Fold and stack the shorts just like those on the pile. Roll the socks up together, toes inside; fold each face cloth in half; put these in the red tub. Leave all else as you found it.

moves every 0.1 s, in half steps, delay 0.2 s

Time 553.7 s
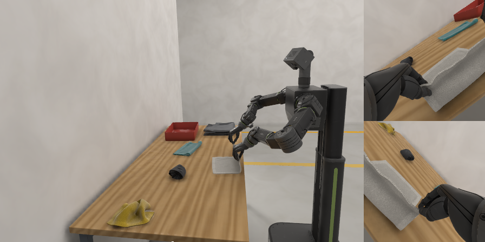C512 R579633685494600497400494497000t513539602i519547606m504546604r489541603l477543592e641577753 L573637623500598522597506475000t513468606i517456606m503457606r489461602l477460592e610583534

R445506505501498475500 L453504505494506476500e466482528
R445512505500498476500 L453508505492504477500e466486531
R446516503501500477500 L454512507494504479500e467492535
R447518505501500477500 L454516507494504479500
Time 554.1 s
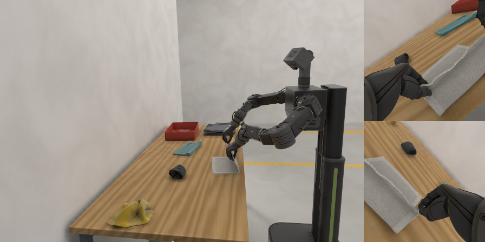C512 R571633686509600497400509497000t513539602i519546606m504546604r489541603l477543592e634574748 L566637624514597518595491471000t513468606i517456606m503457606r489461602l477460592e605580539

R449520504501500477500 L456518505494506479500
R450524505501500477500 L457522504494506479500
R450526505501500477500t502506498m500498500e457504450 L459522505494504479500
R453528505501500477500e456504446 L459524505494504479500
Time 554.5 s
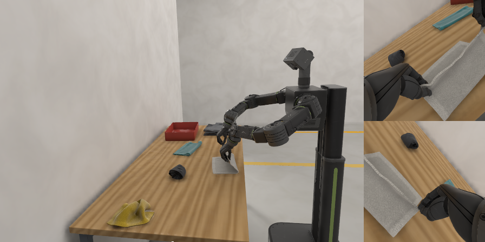C512 R563636687522597497403522497000t512541601i518544605m504545604r489541603l477543592e627575742 L559639625527595514593478470000t513468606i517456606m503458606r489461602l477460592e600580544

R455530504501500480500 L462526505495504480500
R456534505499498482500l500499500 L462528505495504483500
R459536505501500483500m500497499r500499500 L463530504496504484500
R460538504501500483500t503506497 L466530504495504486500
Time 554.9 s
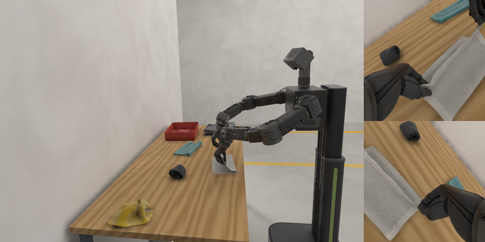C512 R555641688534594498406534496000t512542601i518545605m504545605r489541603l477543592e621576734 L552643625538592510589467468000t513468606i517456606m503458606r489461602l477460592e596581551

R463540504501500486500 L469532504495504486500
R465542503501500486500i499493497 L472534504495502486500
R470540503502498487500 L474532505496502487500
Rr500502500l500501500 L483522502
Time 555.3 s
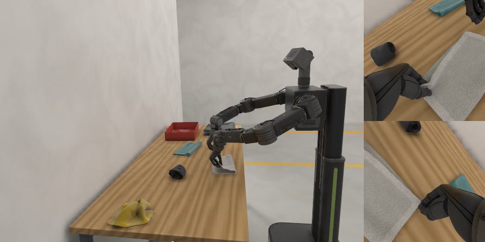C512 R549647688543590498410543496000t512542601i518545605m503545605r489541603l477542592e615579724 L547648626546588507585458467000t513468606i517456606m503458606r489461602l477460592e593583559

R493514501502500496500
hold
Rt502506498i498494498m500498499
Rt501497502i499499500m500501500
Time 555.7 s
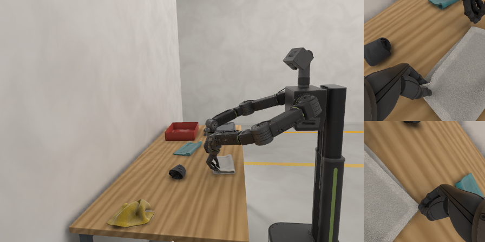C512 R545651689548588499412548496000t512541601i519544605m503545605r489542602l477543592e613581717 L544652626551586505582454467000t513468606i517456606m503458606r489461602l477460592e592584563

Rt501496501
Ri500499500
Rm500499500 L499502501499500499500
L496506501
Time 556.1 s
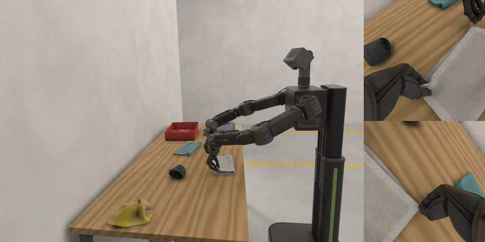C512 R545651689548588499412548496000t512539602i518545606m503546605r489542603l477543592e613581717 L544652626550586505582454467000t513468606i517456606m503458606r489461602l477460592e592584563

Ri500498499 L493508501499500496500
L492510500
L490510501
L493510501500502497500
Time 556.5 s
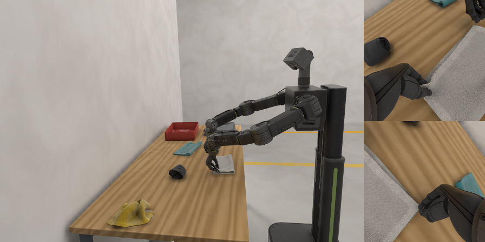C512 R545651689548588499412548496000t512538602i518545605m503545605r489542603l477543592e613581717 L543653626552585505582452467000t513468606i517456606m503458606r489461602l477460592e592585566

L496506501
L500502500499500499500
Rt501501501
hold
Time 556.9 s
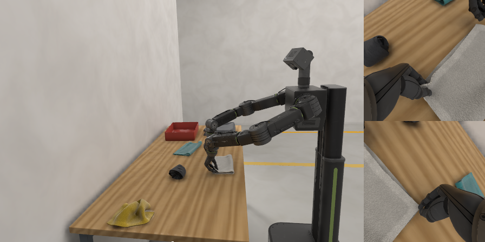C512 R545651689548588499412548496000t512538602i518545605m503545605r489542603l477543592e613581717 L541655626553585504581451467000t513468606i517456606m503458606r489461602l477460592e591586568

hold
hold
Ri499498499
Ri499497499
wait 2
R503496500l500501500 L501496501i500510496
R503494500t501498501i500499500m500501500r500502500l500502500 Lt501485495i500507497m500504498r500499500l500498500
R501490501t501492501i500504500m500504500r500507500l500506500 L501494501t500496498i500498499m500496499r500492500l499490501
R501490501t501493501i500502500m500502500r500505500l500505500 L501494501i500499500m500499499r500495500l500495500
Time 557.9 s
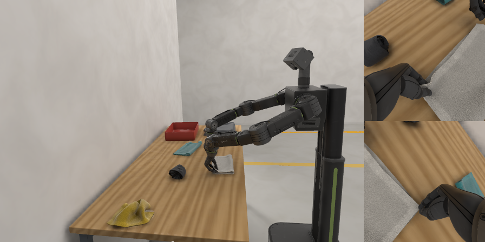C512 R545651689548588499412548496000t511538603i517545605m503545605r489543603l477544592e613581717 L541655626553585504581451467000t513469606i517457606m503458606r489461602l477460592e591586568

R501490501t501489501i500508500m500507500r500509500l500509500 L500494500t499502498i500494499m501493499r500494499l500493500
R501490501t500496500i500502500m500502500r500503500l500504500 L500494500t500500499i500499499m501497500r500497500l501498499
R500490500t500493500i500507500m500506500r500507500l500506500 L500494500t499505499i500493498m501492500r500492500l500494500
R500490500t500498500i500502500m500501500r500502500l500502500 Lt500503500i500497500m500497501r500495500l500496500
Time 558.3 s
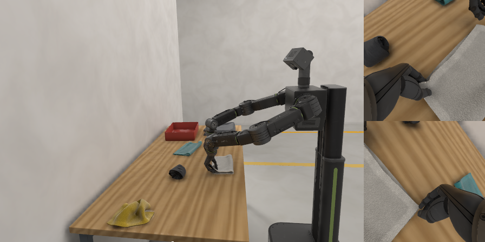C512 R545650689548588499412548496008t512529604i518550605m503550605r489550602l477551592e613581717 L541654627553585504581451467003t513469605i517453606m503454605r489455602l477453592e591586568

R500490500499500501500t500493500i500507500m500507500r500507500l500507500 L503494500t500508500i500492500m500493500r500492500l500493500
R501490501t500498500i500502500m500502500r500502500l500503500 L503494500500502500500t500504500i500497501m500497500r500496500
R501490501t500493500i500507500m500507500r500507500l500507500 L500492500t500508500i500493500m500492499r500492500l500492500
R501490501t500498500i500502500m500502500r500501500l500502500 L500492500500502503500t500502500i500498500m500498500r500497500l500497500
